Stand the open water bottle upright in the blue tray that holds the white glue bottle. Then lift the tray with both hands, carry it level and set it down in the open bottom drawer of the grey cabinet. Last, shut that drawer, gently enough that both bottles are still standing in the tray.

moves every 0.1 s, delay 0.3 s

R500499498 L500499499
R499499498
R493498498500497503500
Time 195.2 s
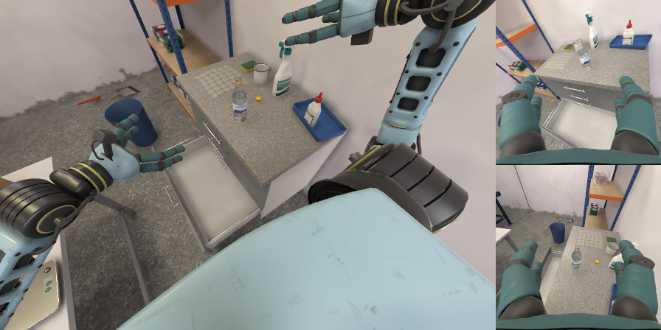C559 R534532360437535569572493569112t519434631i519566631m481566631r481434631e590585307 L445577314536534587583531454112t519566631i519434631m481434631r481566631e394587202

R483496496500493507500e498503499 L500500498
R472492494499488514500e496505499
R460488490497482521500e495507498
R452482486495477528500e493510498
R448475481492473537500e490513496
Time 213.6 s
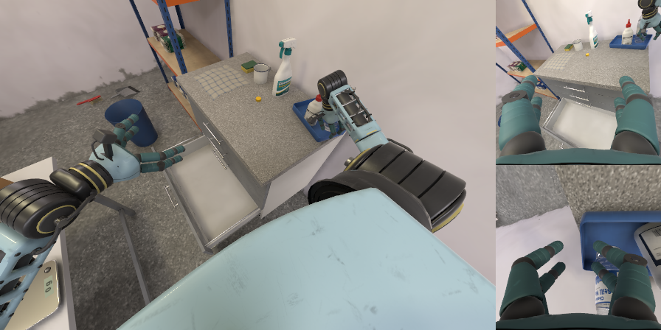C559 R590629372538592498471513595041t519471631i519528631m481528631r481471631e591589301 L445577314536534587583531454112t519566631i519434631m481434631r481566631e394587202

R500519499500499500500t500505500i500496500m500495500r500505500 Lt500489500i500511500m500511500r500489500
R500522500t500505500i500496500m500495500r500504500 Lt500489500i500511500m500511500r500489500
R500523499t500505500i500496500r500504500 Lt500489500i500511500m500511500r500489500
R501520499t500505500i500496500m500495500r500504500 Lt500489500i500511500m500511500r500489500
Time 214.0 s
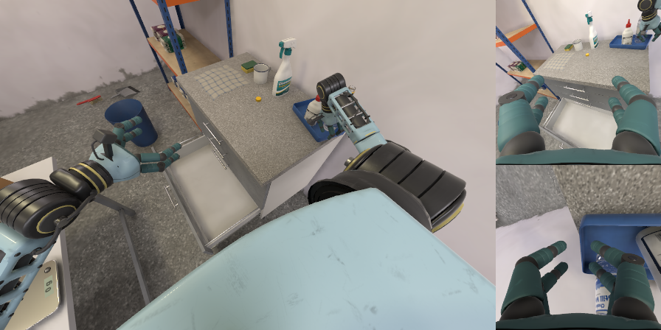C559 R590633372538592498471514595032t519476631i519525631m481524631r481476631e591590300 L445577314536534587583531454093t519554631i519445631m481445631r481555631e394587202

R500516499t500505500i500496500m500495500r500504500 Lt500489500i500511500m500511500r500489500
R500510499t500505500i500496500r500504500 Lt500489500i500511500m500511500r500489500
R500504499501499500500t500505500i500496500m500495500r500504500 Lt500490500i500511500m500511500r500489500
Rt500505500i500497501m500495500r500504500 L501502499500501501500t500495500i500505500m500505500r500495500
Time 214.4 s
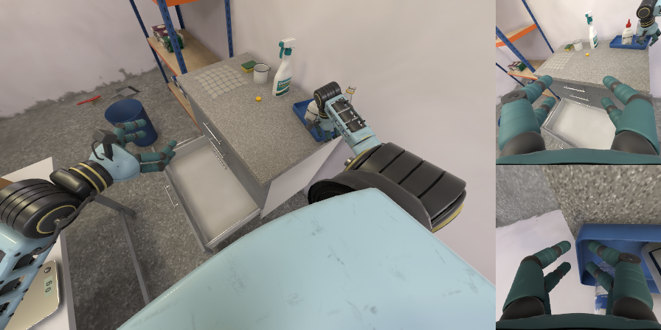C559 R590640373538592499470514595022t519483631i519520631m481519631r481481631e590591299 L445577314536534587583531454068t519541631i519457631m481457631r481543631e394587202

Rt500505500i500497501r500504500 L504504501499502503500t500496500i500505500m500505500r500495500
Rt500505500i500502501m500495500r500504500 L506506503498504506500t500497499i500504499m500504499r500496499
Rt500505500m500495500r500504500 L508508504497506508500t500491498i500514497m500514497r500486497
Rt500499500r500504500 L509509505497508510500t500497499i500505499m500505499r500495499
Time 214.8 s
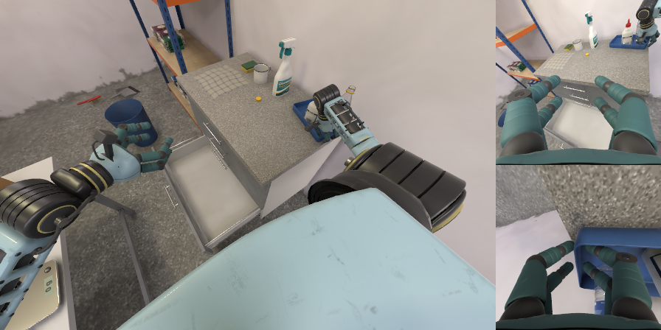C559 R590641373538593500470513594011t519489631i519516630m481513631r481485631e590592299 L445577314536534587582532453048t519531631i519467631m481467631r481533631e395587202

Rm500495500r500499500 L511512506496509512500t500502500i500499500m500499500r500501500
Rm500498500 L517517510495510514500
R500501498t500512495i500486495m500485493r500514494 L524524513495511515500t500503501
R498501495499499500500t500523488i500471485m500472481r500530482 L529528516495512515500
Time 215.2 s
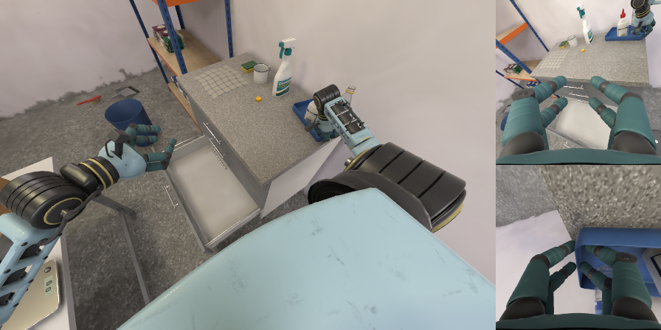C559 R590641373538593500470513594009t519491631i519516630m481509631r481489631e590592299 L448580316538540583576537447033t519525630i519475630m481475630r481525630e394586206

R494501491499497500500t500529482i500463475m500463470r500538472 L532531517495512515500
R489500486500494500500t500526483i500471480m500462469r500534474 L532532516494512515500
R484500481500491500500 L532532516494511516500
R479499475500488500500t500524484i500471479m500464470 L531532515495511516500
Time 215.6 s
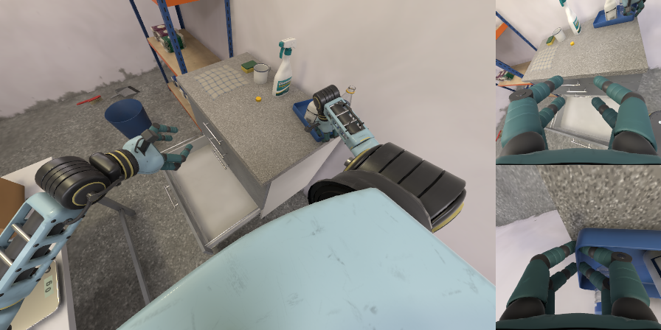C559 R590642372538592500469513594000t519494630i519507628m481506630r481493629e590592299 L455588320541551576562545436042t519529631i519471631m481471631r481529631e395585215

R475499470500486500500t500523485 L530531515495512516500
R471500467499483500500 L529530515495512515500
R468500466499482500500 L528530514495512515500
R466500466499481500500i500469478r500535473 L527529514495511515500
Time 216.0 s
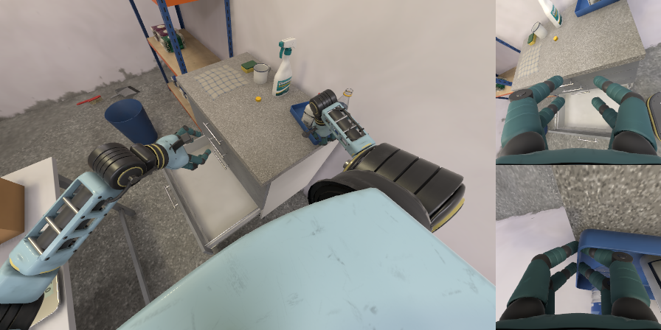C559 R585642367538592504460513591000t519496629i519508628m481505630r481493629e591593294 L465599326540562567545550426042t519529631i519471631m481471631r481529631e400586227

R466499466499481500500 L526528513495511516500
R465499467499480500500 L525527513494511516500
R465500468499480500500 L524526512495512516500
R464500469499480500500 L522525511495512515500
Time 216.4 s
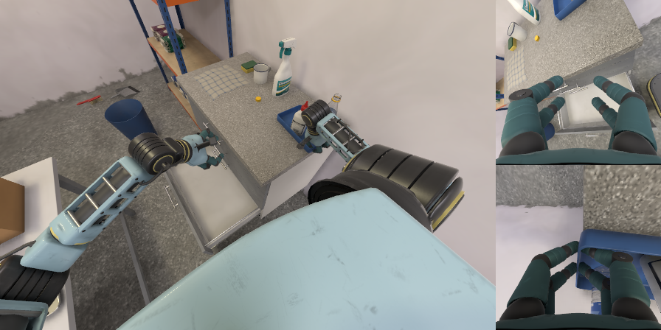C559 R575642357537592511444513582000t519496629i519508628m481505630r481493629e594594286 L474609331537573558526552419042t519529631i519471631m481471631r481529631e406584238

R463500469499480500500 L521524510495512515500
R463499470499480500500 L519522510495511515500e532492525
R463499472500480500500 L518521509495511515500
R463499474500481500500 L515519507495511515500
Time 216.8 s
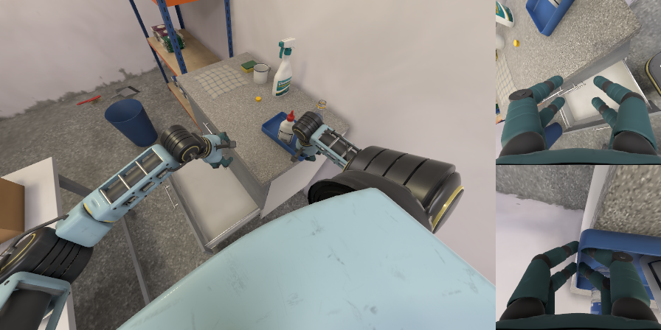C559 R564642347534592518428513568000t519496629i519508628m481505630r481493629e596594281 L482618335531582549507549413042t519529631i519471631m481471631r481529631e415581249

R465500476500482500500 L513517506495511515500
R468500479499484500500 L510514504496510514500
R472500482499486500500 L507510503496509512500
R478499486499489500500t500522486i500469477m500465471 L504507501497507509500
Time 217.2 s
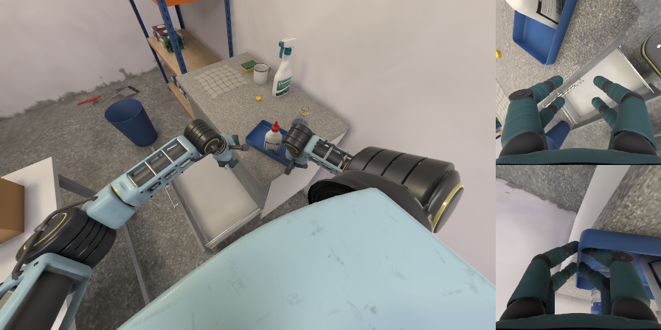C559 R552641339529592525415513551000t519496629i519508628m481505630r481493630e597593279 L487625338522589540488543411042t519529631i519471631m481471631r481529631e425578256

R483499489500492500500 L502504500498505507500
R489500493
R494500496500497500500 L500501498
hold
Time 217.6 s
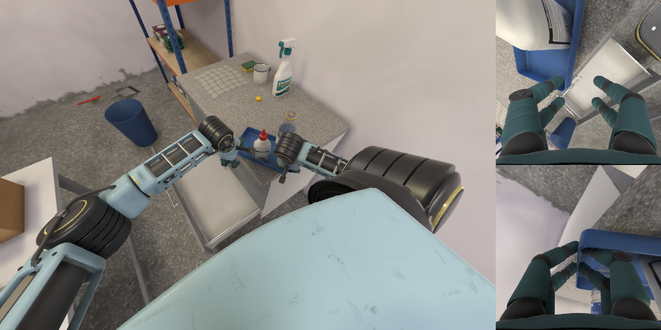C559 R543641334526592528409513539000t519496629i519508628m481505630r481493629e596594281 L489629339514593534474537411042t519529631i519471631m481471631r481529631e432575261

hold
hold
hold
hold
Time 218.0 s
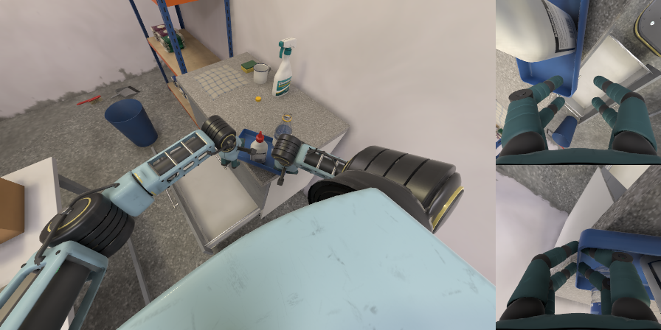C559 R542642333525592529408513537000t519496629i519508628m481505630r481493630e595594282 L489630339512593534471536411042t519529631i519471631m481471631r481529631e434574262

L499499498
L499499497
hold
hold
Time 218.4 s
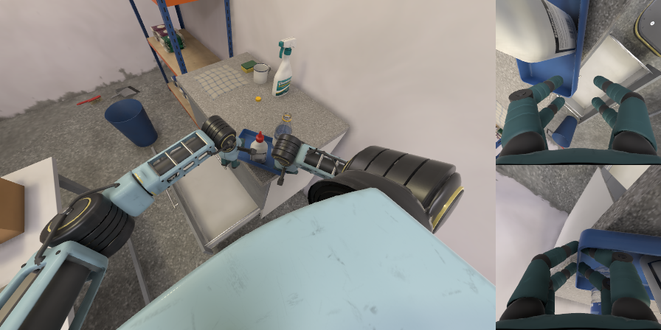C559 R541642333525592529408513536000t519496629i519508628m481505630r481493630e595594282 L489630339512593534471536411042t519529631i519471631m481471631r481529631e434574262

hold
L500499501501502500500t500495500i500504501m500504501r500496501
Rt500521487r500535472 L501499504503503501500
L502499509506506503500t500495500i500505500m500505500r500495500
L502501513508508504500t500495500i500505500m500505500r500495500
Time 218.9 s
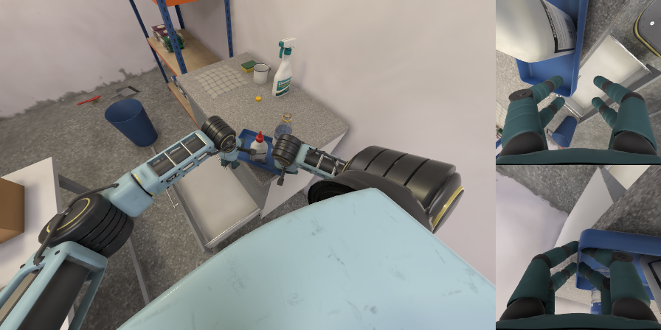C559 R541642333525592529408513536000t519496629i519508628m481505630r481493630e595594282 L489630339512593534471536411042t519529631i519471631m481471631r481529631e434574262

R500499498500499500500 L502510513508509504500t500495500i500506500m500506500r500494500
L501520511506507503500t500495500i500505500m500505500r500495500
L501526506504505502500t500495500i500505500m500505500r500495500
L501527502t500495500i500505500m500505500r500495500
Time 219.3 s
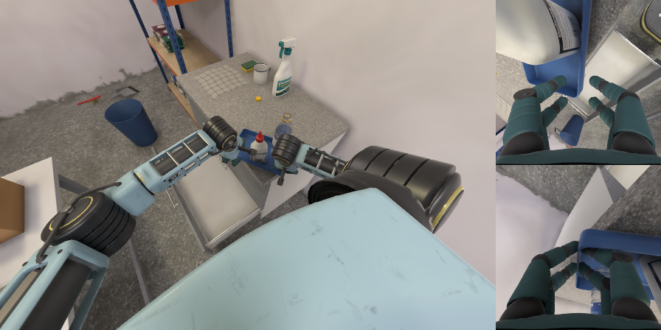C559 R541642333525592529408513536000t519496629i519508628m481505630r481492630e595594282 L490630343512592538464540415030t519522631i519476631m481476631r481524631e435574262

L500522500t500495500i500505500m500505500r500495500
L499517499501500500500t500495500i500505500m500505500r500495500
Lt500495500i500505500m500505500r500495500
Lt500495500i500505500m500505500r500495500
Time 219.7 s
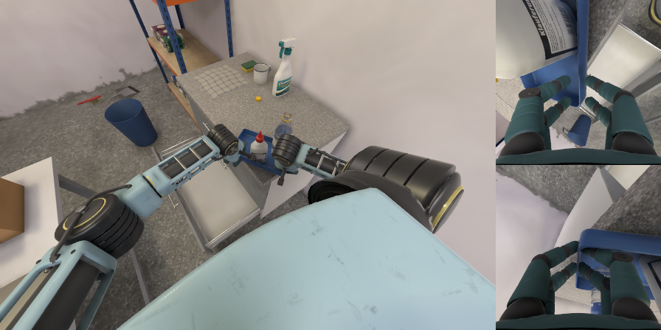C559 R542641333524593529408513536000t519496629i519508628m481505630r481493629e596594281 L491638345512590541459542419018t519516631i519482631m481482631r481518631e438576262

L500501498t500495500i500505500m500505500r500495500
Ri500468476m500465472r500536471 Lt500495500i500505500m500505500r500495500
Lt500499500i500505500m500505500r500495500
Lt500501500i500506500m500506500r500495500
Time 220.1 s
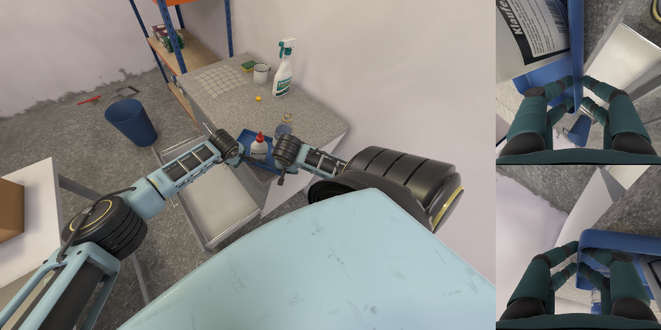C559 R542641333524593529408513536000t519496629i519508628m481505630r481493629e596594281 L490641345512590542459543419006t519510631i519488631m481488631r481512631e439577261

Lt500494498i500508497m500508497r500493497
Lt500482491i500523487m500523487r500478487
Lt500473484i500535474m500535474r500465474
Lt500472481i500538469m500538469r500463470
Lr500464471
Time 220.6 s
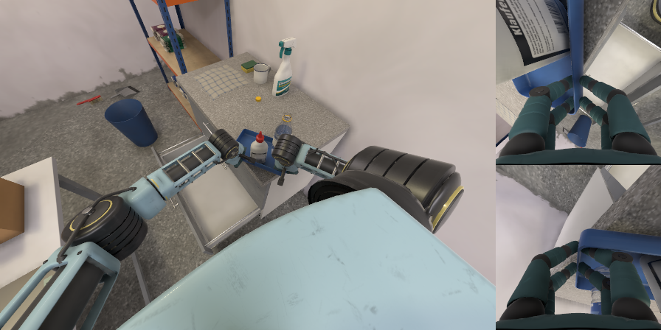C559 R542641333524593529408513536000t519496629i519508628m481505630r481493629e596594281 L491641345512590542459543419000t519508631i519492632m481492632r481508632e439577261

Lt500474483r500465472
L500497498i500538469r500465473
R499496499500500500500 L500494499
R499491499500501500500 L500489499
R499483499500502499500t499520488 L499482498
R497477498500502499500 L497477497501499499500e491496500
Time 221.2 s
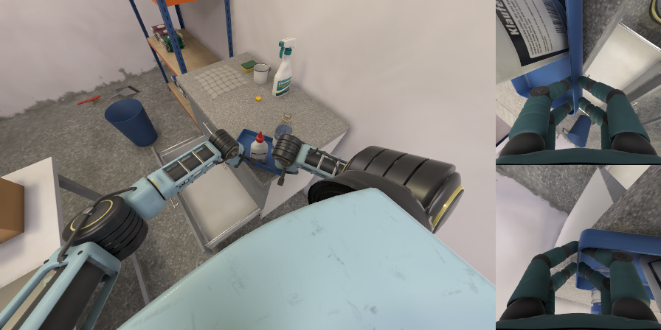C560 R542641333524593529408513536000t519496629i519508628m481505630r481493629e596594281 L491642345512590541459542419000t519505630i519493631m481493631r481506630e439577261

R490474499501500499500 L489474493501496499500
R481475500501497499500 L479476487501493499500
R470481502501492499500 L467482481501488499500
R461488504501489499500 L458489477501485499500
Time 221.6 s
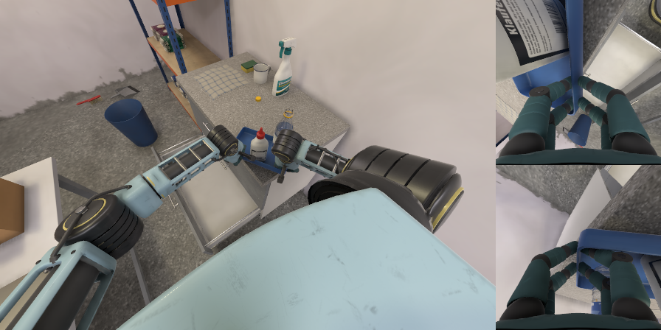C560 R541637333525593528409513538000t518496630i519508627m481505630r481493629e595594282 L490637345511590541459542419000t519506630i519493631m481493631r481506630e438576261

R455494505501485500500 L452494474501482499500t500475484i500538468m500538468
R451496506501483500500 L450497472500481499500e460506477
R449496506500482500500t500522487i500470478 L450498471500481500500e463507475
R449495506501481500500 L451497471500480500500
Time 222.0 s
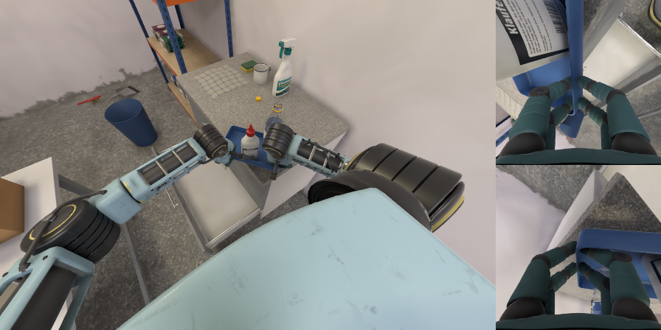C560 R532632334523593530406514531000t518495630i519507627m481506630r481493629e590597289 L480632340506590543470543415000t519506630i519493631m481493631r481505630e428575259

R448495507501481500500 L452496472501480500500
R447496507501481501500 L452496473501480500500
R445497508501481501500 L453497474501480500500r500466474
R444497508501481501500 L453498475501480500500
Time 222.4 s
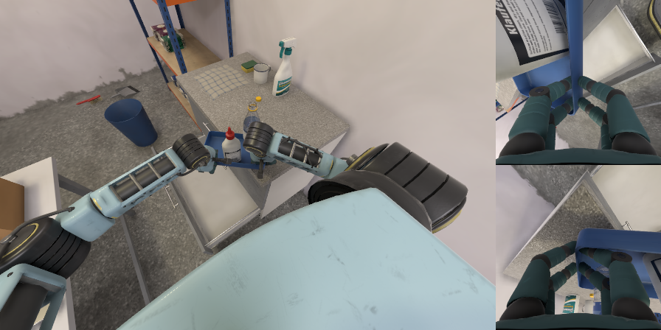C560 R516631337517593534402514511000t518495630i519507627m481506630r481493629e579601297 L464631331497590543488543410000t518506630i519493631m481493631r481506630e416577251

R444496508501481501500 L455498476500481499500
R444496508501482501500 L456498477500481499500
R447496507501483501500 L460498479501482500500e483502477
R452497506501485501500 L464498481501484500500
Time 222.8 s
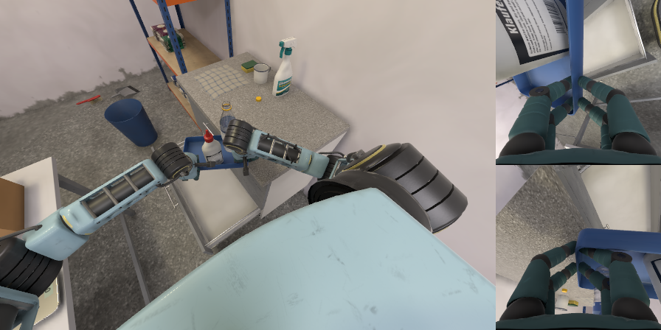C560 R499631340510593536402514490000t519495630i519507627m481506630r481493629e567603304 L449631324488590542507543410000t518506630i519493631m481493631r481506630e406577243

R460497505501487501500 L470498485501487500500
R467497503501490501500 L476498488501489500500
R475497502501493501500 L482498491501491500500
R482497501501495501500 L488498493t500476485i500539467m500539467r500466475
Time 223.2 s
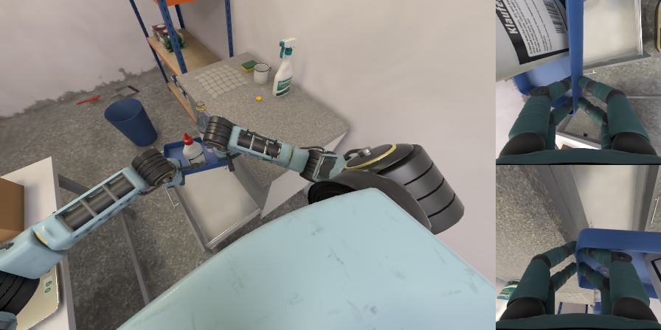C560 R482631343503593537405514472000t519495630i519507627m481506630r481493629e554602309 L436630317481590539524543413000t518506630i519493631m481493631r481506630e401577236

L493498495501496500500
R495498499
hold
hold
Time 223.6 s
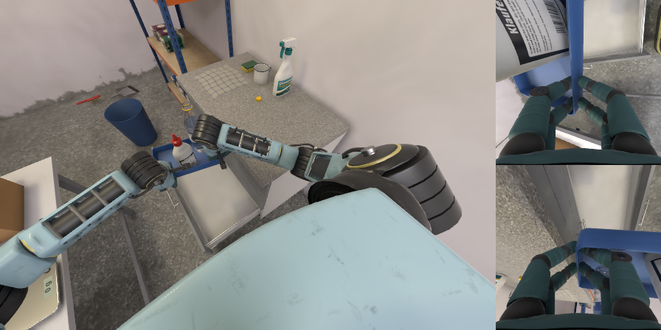C560 R474631344499593537408514464000t519495630i519507627m481506630r481493629e547601311 L430630315478590537531543415000t518506630i519493631m481493631r481506630e398577232

hold
Re496506492
R500498499501500501500e490515479
Re483522465
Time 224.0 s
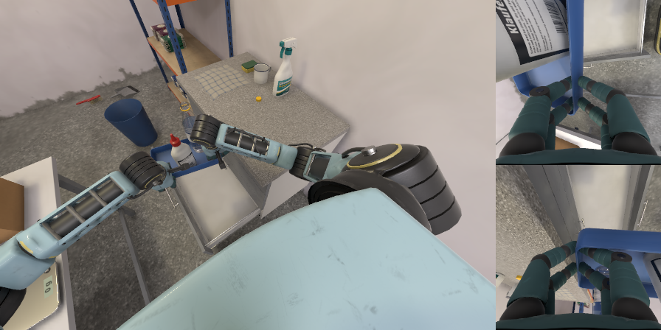C560 R473631344499593537408514463000t519495630i519507627m481506630r481493629e546601311 L430630315478590537532542415000t518506630i519493631m481493631r481506630e398577232

R501498498e478524456
Re473522452
Re471518451
Re477511463
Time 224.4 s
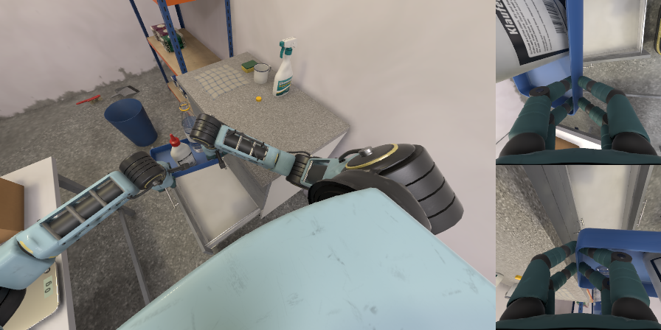C560 R473630344498593537408513462000t519495630i519507627m481506630r481493629e544605306 L430630315477590537533542416000t518506630i519493631m481493631r481506630e398577232

hold
hold
hold
hold
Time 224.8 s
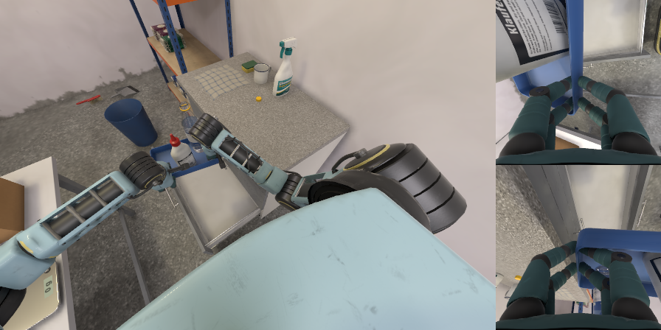C559 R473631344498593537408513462000t519495630i519507627m481506630r481493629e537611292 L430630315478590537533542416000t518506630i519493631m481493631r481506630e398577232

Ri500471479m500464471r500536470 Lt500476486i500539466m500539466r500467476
hold
R501499498 L501499499
R501502498e498504500 L501502499e500505500
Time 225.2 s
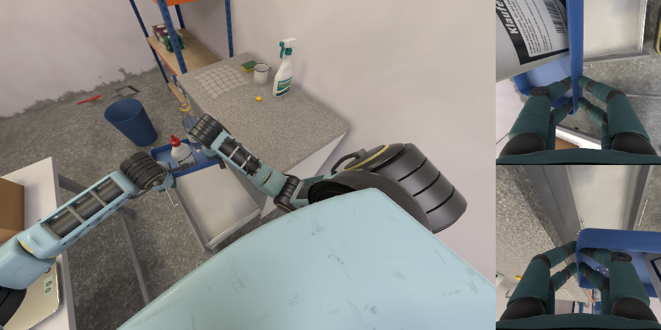C560 R473631344498593537408513463000t519495630i519507627m481506630r481493629e535612289 L430631315478590537532542415000t518506630i519493631m481493631r481506630e398577232

R501506499e498509500 L501507499e500510500
R501512499e498515500 L501513499e500516500
R501519499e498521501 L501519499e500522500
R501525498e499526500 L501525498e500527500
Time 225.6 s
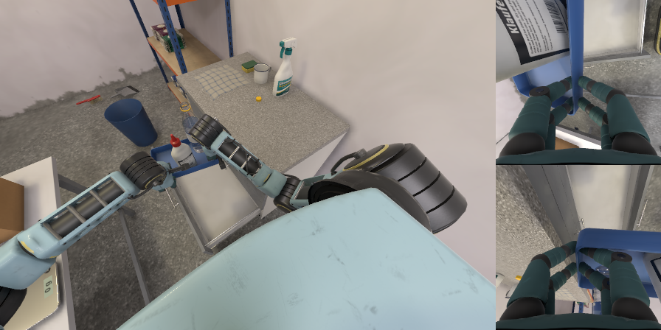C559 R473631344498593538408513463000t519495630i519507627m481506630r481493629e535611289 L430631315478590537533542415000t518506630i519493631m481493631r481506630e398577232

R501531498e500529500 L501530498e501530500
R500532498e500529499 L500532498e501531500
R500530499e500528500 L500531499e501530500
R501528499e499528500 L500528499e501529500
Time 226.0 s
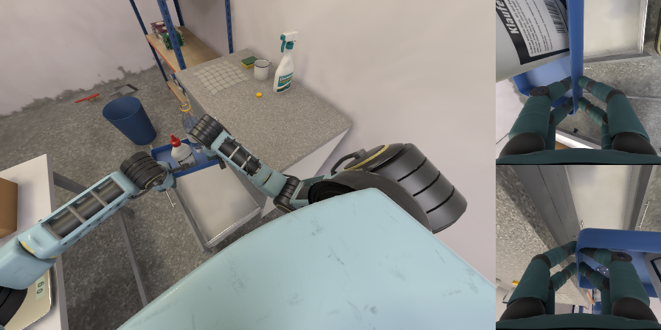C559 R473631344498593537408513463000t519495630i519507627m481506630r481493629e535610289 L430631315478590537533542415000t518506630i519493631m481493631r481506630e398576232

R501527499e499528501 L501527499e500529500
R501527499e499528501 L501527499e500529500
R501526499e499528501 L501526499e500528500
R501526499e499528501 L501526499e500528500
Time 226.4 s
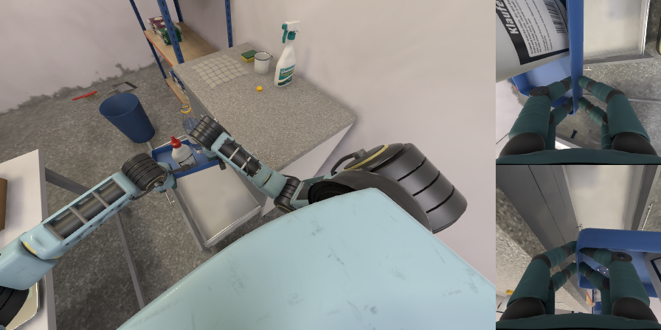C560 R473632344498593537408513463000t519495630i519507627m481506630r481493629e535611288 L430632315478590537533542415000t518506630i519493631m481493631r481506630e398577232

R501527498e499528500 L501527499t500477486i500539465m500539465r500467477e500529500
R501526498e499528501 L501526499e500529500
R500526498e499528501 L500526499e500529500
R500526499e499528501 L500526499e500529500
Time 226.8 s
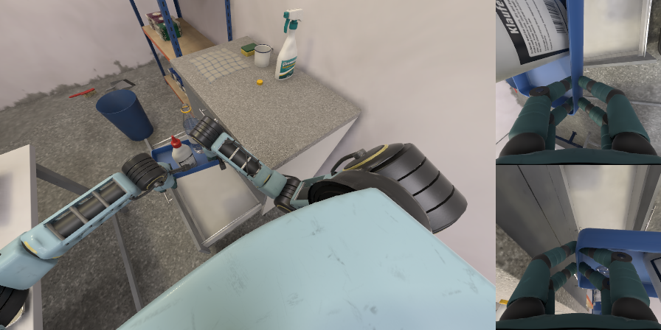C560 R473632344498593538408513463000t519495630i519507627m481506630r481493629e535611289 L430632315478590537533542416000t518506630i519493631m481493631r481506630e398577232

R500527499e499528500 L501527499e500529500
R501525499e498528500 L501525499502499501500e500528500
R501526499e499528500 L501526498e500528500
R501525499e499528501 L501525498e500528500
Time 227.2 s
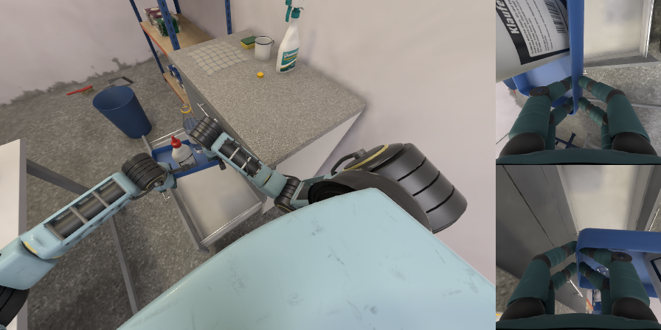C560 R473632344498593538408513463000t519495630i519507627m481506630r481493629e535611289 L430632315478590537533542415000t518506630i519493631m481493631r481506630e398577232

R501527499e499528501 L501527499501500500500e500528500
R501527499e499528501 L500527499e500529500
R501526499e499528501 L500527499e500529500
R501525499501501500500e498528501 L500525499e500528500
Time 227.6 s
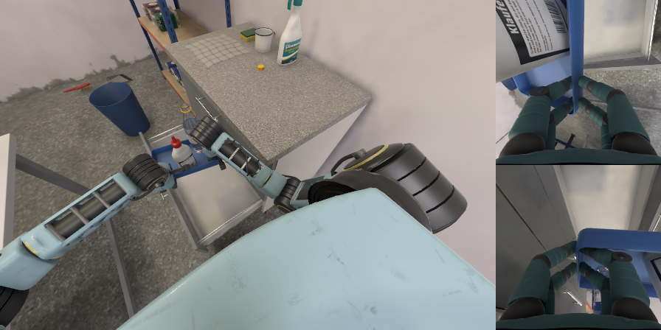C559 R473632344498593538408513463000t519495630i519507627m481506630r481493629e535611289 L430632315477590537533543416000t518506630i519493631m481493631r481506630e398577232

R501522499e497527502 L501522499e499527500
R500517499e497524502 L501517499e499523501
R500511499e498517502 L500511499e500517500
Re499509501
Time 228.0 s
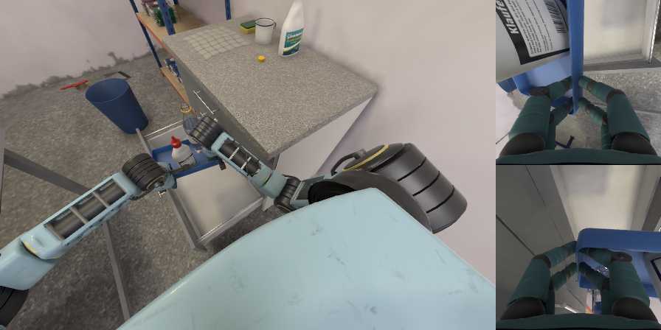C560 R473632344498593538408513463000t519495630i519507627m481506630r481493629e535611289 L430632315477590537533543416000t518506630i519493631m481493631r481506630e398577232

hold
hold
L501499498
hold
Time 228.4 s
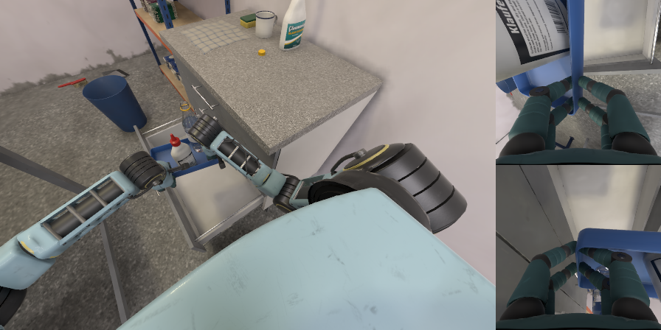C560 R473631344499593538408514463000t519495630i519507627m481506630r481493629e535611289 L430630315477590537532543416000t518506630i519493631m481493631r481506630e398577232

Lt500477487i500539464m500539464r500468477
R501498499
R501499499 L501499499
R501502499e499504500 L501502499e500503501
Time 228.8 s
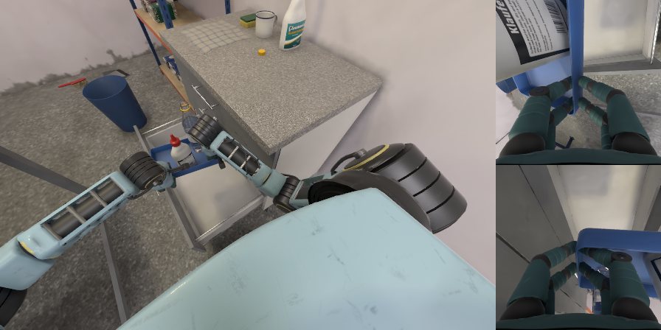C560 R473631344499593538408514463000t519495630i519507627m481506630r481493629e535611289 L430630315477590537533543416000t518506630i519493631m481493631r481506630e398577232

R501507499e499509500 L501507499e500509501
R501513499i500472480m500465472e499515500 L500513499e500515500
R501519499e499521500 L500519499e500521500
R500525499m500464471e500525500 L500525499e500526500
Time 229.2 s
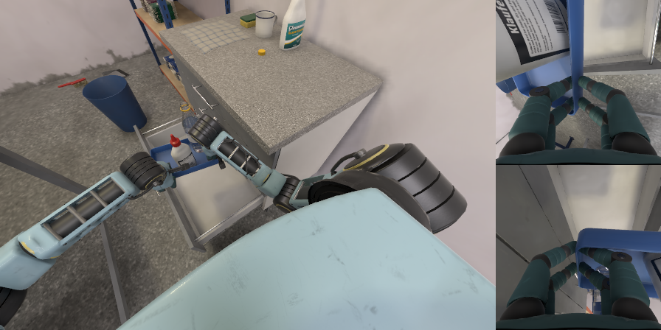C559 R473631344499593538408514463000t519495630i519507627m481506630r481493629e535611289 L430631315477590537533543416000t518506630i519493631m481493631r481506630e398577232

R501531499e501528499 L500531499e501529500
R501531499e501529499 L501532499e501530500
R501531499e501529499 L501531499e501530500
R501527499e500528500 L501527499e500529500
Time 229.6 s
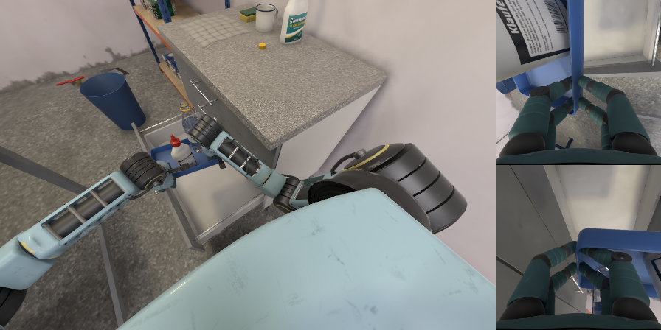C559 R473631344499593538408514463000t519495630i519507627m481506630r481493629e535610289 L430631315477590537533543416000t518506630i519493631m481493631r481506630e398576232

R500526499e500528501 L500526499e500529500
R500526499e499528501 L500526499e500529500
R500527499e499528500 L500527499e500529500
R501526499e499528500 L501526499e500528500
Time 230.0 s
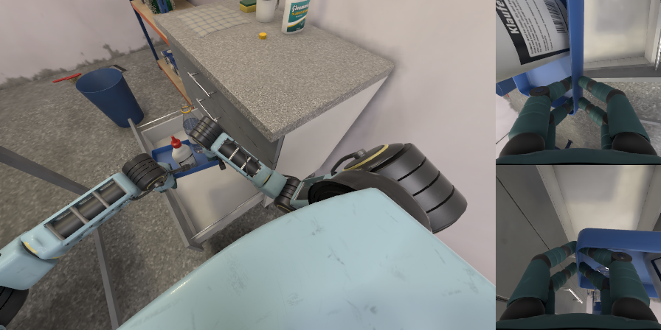C560 R473632344499593538408514463000t519495630i519507627m481506630r481493629e535611289 L430632315477590537533543416000t518506630i519493631m481493631r481506630e398577232

R501527499e500528500 L501526499e500529500
R501525499e499528500 L501525499e500528500
R500526499e499528500 L500526499e500529500
R500525499e499528501 L500525499i500539463m500540463r500468478e500528500
